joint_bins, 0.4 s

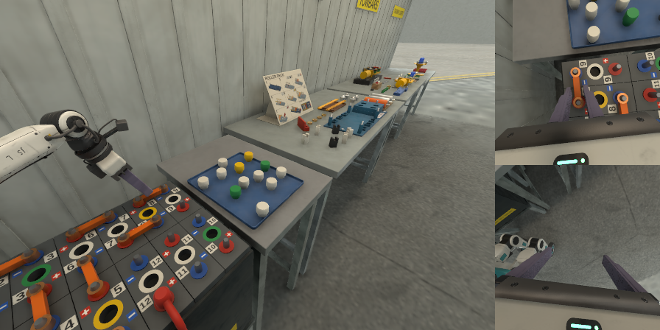R joints 33 111 -18 102 111 -102 5, 302 -527 208, 0 0 -100, 0 -100 0, 128. L joints 85 34 -77 54 -88 75 -30, 675 242 66, 26 -30 -92, -75 -67 0, 29. Torso joints 314. Base. Camera 159 -12 464, 83 -11 -54, -13 -99 0

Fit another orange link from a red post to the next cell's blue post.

128 128 128 128 128 128 128 255 132 181 122 205 114 139 204 59 128 128 128 128
